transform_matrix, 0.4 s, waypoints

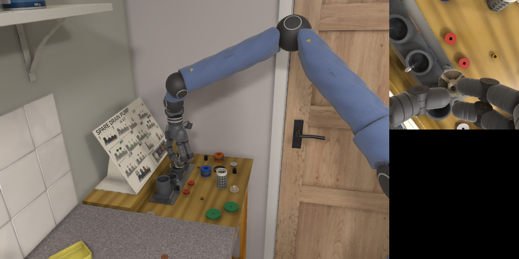R 635 -774 148, 0 1 -100, -54 84 1, 4, tips 0 -16 159, 15 12 161, -15 8 159. Base. Camera 701 365 795, -11 -91 -40, -99 14 -4
matrix: -0.839 -0.543 0.000 0.635 -0.543 0.839 0.011 -0.774 -0.006 0.009 -1.000 0.148; gripper: 0.004; thumb: 0.000 -0.016 0.159; index: 0.015 0.012 0.161; middle: -0.015 0.008 0.159
base: 0.000 0.000 0.000

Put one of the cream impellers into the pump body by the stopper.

matrix: -0.883 -0.469 0.005 0.671 -0.469 0.883 -0.002 -0.839 -0.004 -0.004 -1.000 0.133; gripper: 0.000; thumb: 0.000 -0.014 0.157; index: 0.015 0.007 0.159; middle: -0.015 0.009 0.159
